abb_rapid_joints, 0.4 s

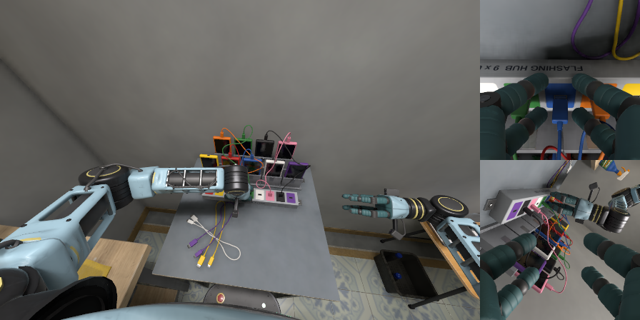R joints -1 54 1 80 132 -92 -134, 410 -310 150, 9 97 -21, -58 22 78, 41, tips 19 -29 131, 19 29 131, -19 29 131, -19 -29 131. L joints 62 29 -88 108 43 -84 -8, 451 53 55, 34 1 -94, -1 100 1, 20, tips 19 18 131, 19 -18 131, -19 -20 130, -19 20 130. Torso joints 743. Base. Camera 132 8 621, 66 9 -75, 13 -99 0
T_ROB_R: MoveAbsJ [-1.4,53.7,0.6,80.2,132.0,-91.6,-134.0], vmax, fine, tool0;
T_ROB_R: g_MoveTo 41.5;
T_ROB_R: Set_thumb [18.6,-28.7,131.3];
T_ROB_R: Set_index [18.6,29.0,131.0];
T_ROB_R: Set_middle [-18.6,29.2,131.3];
T_ROB_R: Set_ring [-18.6,-28.9,131.2];
T_ROB_L: MoveAbsJ [62.2,29.2,-88.2,108.5,43.3,-83.7,-8.0], vmax, fine, tool0;
T_ROB_L: g_MoveTo 20.1;
T_ROB_L: Set_thumb [18.5,18.2,130.9];
T_ROB_L: Set_index [18.6,-18.1,131.1];
T_ROB_L: Set_middle [-18.6,-20.1,130.4];
T_ROB_L: Set_ring [-18.6,19.8,130.2];
Set_torso [742.9];
Set_base [0.0,0.0,0.0];

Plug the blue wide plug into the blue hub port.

T_ROB_R: MoveAbsJ [-1.4,53.7,0.6,80.1,132.0,-91.6,-134.1], vmax, fine, tool0;
T_ROB_R: g_MoveTo 41.3;
T_ROB_R: Set_thumb [18.6,-28.7,131.2];
T_ROB_R: Set_index [18.6,29.1,130.9];
T_ROB_R: Set_middle [-18.6,29.4,131.3];
T_ROB_R: Set_ring [-18.6,-29.5,131.2];
T_ROB_L: MoveAbsJ [63.3,29.4,-87.1,108.9,44.8,-84.8,-8.7], vmax, fine, tool0;
T_ROB_L: g_MoveTo 20.3;
T_ROB_L: Set_thumb [18.5,18.3,130.9];
T_ROB_L: Set_index [18.6,-18.3,131.1];
T_ROB_L: Set_middle [-18.6,-18.1,131.4];
T_ROB_L: Set_ring [-18.6,18.9,131.6];
